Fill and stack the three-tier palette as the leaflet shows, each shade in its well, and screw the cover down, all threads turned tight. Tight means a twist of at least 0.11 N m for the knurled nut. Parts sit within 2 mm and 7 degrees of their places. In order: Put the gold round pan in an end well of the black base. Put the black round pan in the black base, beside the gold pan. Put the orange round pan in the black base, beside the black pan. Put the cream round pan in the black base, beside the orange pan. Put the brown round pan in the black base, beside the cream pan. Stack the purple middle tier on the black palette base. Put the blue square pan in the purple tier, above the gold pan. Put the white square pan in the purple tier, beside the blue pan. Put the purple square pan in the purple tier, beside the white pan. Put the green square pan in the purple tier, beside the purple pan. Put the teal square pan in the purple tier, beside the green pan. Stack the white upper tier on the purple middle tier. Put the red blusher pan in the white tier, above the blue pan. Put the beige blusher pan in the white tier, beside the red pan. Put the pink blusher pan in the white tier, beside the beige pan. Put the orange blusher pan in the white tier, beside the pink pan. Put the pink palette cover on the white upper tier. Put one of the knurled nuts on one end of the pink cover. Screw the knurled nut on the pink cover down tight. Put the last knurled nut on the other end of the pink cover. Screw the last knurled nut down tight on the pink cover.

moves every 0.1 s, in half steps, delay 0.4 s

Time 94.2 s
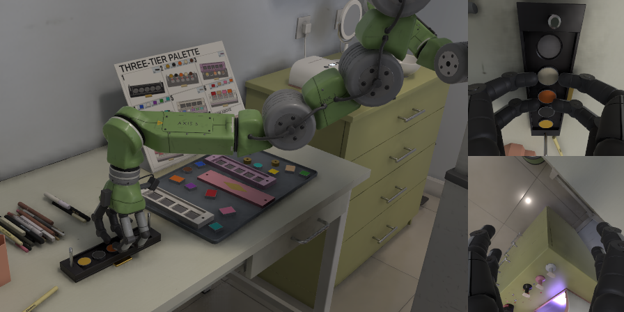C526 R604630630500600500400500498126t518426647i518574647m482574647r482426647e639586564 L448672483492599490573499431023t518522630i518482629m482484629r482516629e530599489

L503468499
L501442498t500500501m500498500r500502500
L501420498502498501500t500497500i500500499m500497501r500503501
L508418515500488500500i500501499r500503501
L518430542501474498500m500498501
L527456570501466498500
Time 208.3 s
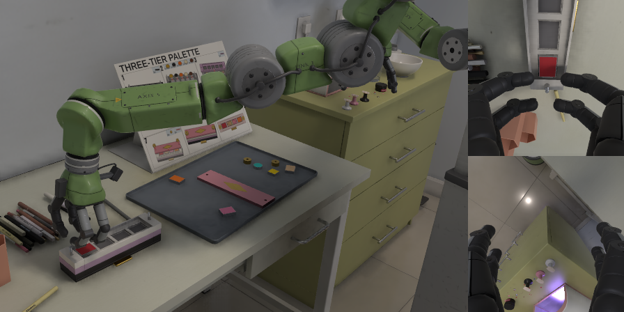C526 R604625630500600500400500498126t518426647i518574647m482574647r482426647e639578563 L433654468491599491573500431028t518523631i518478631m482481630r482519629e514576483

L569504588501488498500
L571504589501488498500
L571504589501490498500
L569506588501490498500e552512520
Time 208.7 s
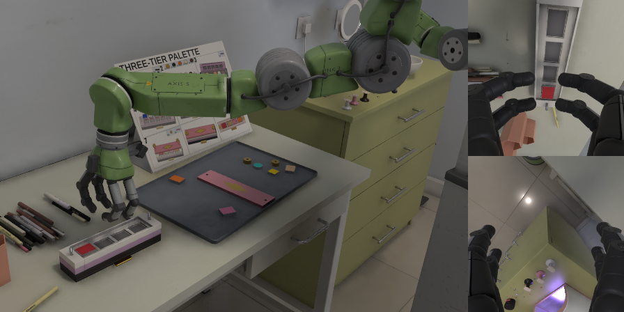C526 R604625630500600500400500498126t518426647i518574647m482574647r482426647e639578563 L446652485491599490577500437026t518521631i518479631m482480630r482520630e528579490

L571506589501490498500
L571506589501488498500
L572504587501488498500
L571504584503490499500
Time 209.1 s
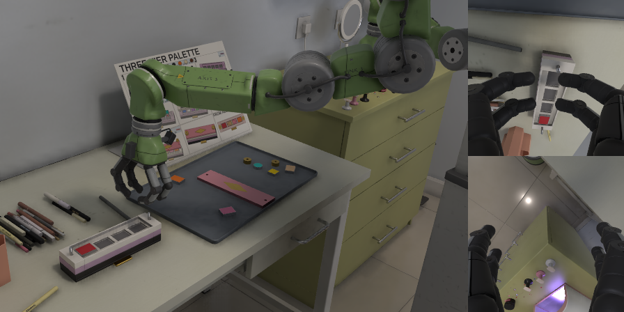C526 R604625630500600500400500498126t518426647i518574647m482574647r482426647e639578563 L459653501492599489582500442026t518521631i518479631m482480630r482520630e538580494

L573506585503490499500
L575506584501490498500
L576504582501490498500
L577506581501490498500
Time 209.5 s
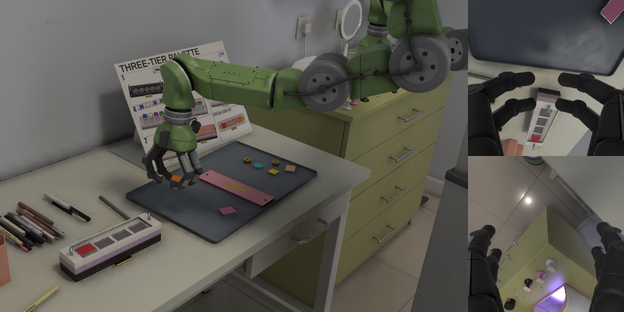C526 R604625630500600500400500498126t518426647i518574647m482574647r482426647e639578563 L473654519493599489586500449026t518521631i518479631m482480630r482520630e547581497

L580506580503488499500
L580506578503488499500
L583504577501490498500
L585504573501490498500e512502517
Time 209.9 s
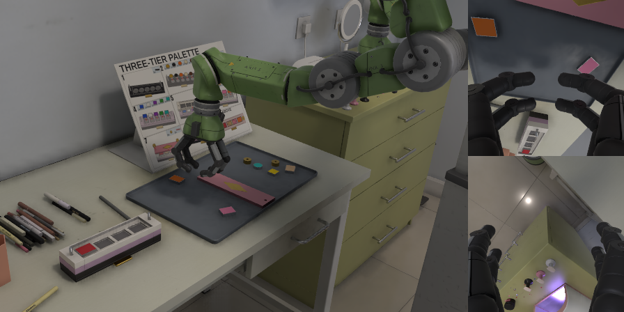C526 R604625630500600500400500498126t518426647i518574647m482574647r482426647e639578563 L488655537494599488589500455026t518521631i518479631m482480630r482520630e554580499

L588504570503490499500e513510515
L591506565501490498500e513506515
L593504560501490498500e512498517
L596504554501488498500e513494519
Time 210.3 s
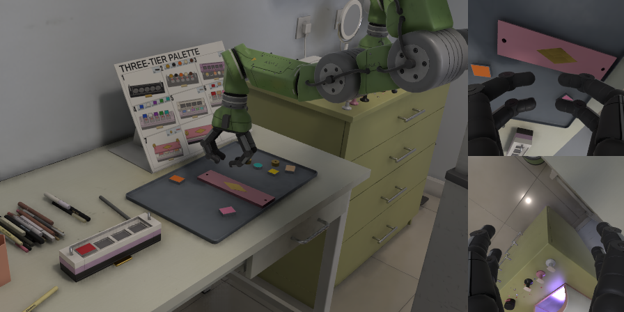C526 R604625630500600500400500498126t518426647i518574647m482574647r482426647e639578563 L505656553495599488592500462026t518521631i518479631m482480630r482520630e557579502

L599506553501488498500e512494521
L598508551501490498500e512496526
L585518545501492498500e511502527
L567528536501494498500e508508526
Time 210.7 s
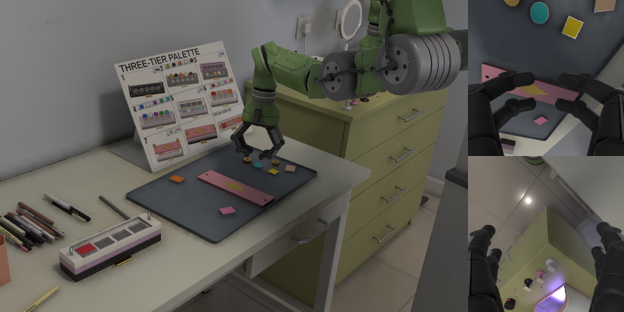C526 R604625630500600500400500498126t518426647i518574647m482574647r482426647e639578563 L526657567495599488595501470025t518521631i518479631m482480630r482520630e561580506

L541534521
L518534509
L504522500
L501508498503500499500
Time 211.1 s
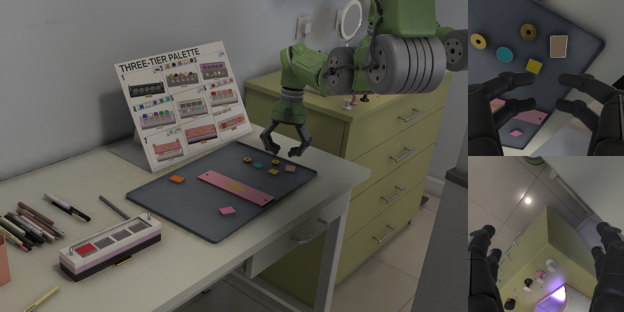C526 R604625630500600500400500498126t518426647i518574647m482574647r482426647e639578563 L542659576496599487597501475025t518521631i518479631m482480630r482520630e563579510

L499500497
hold
hold
hold
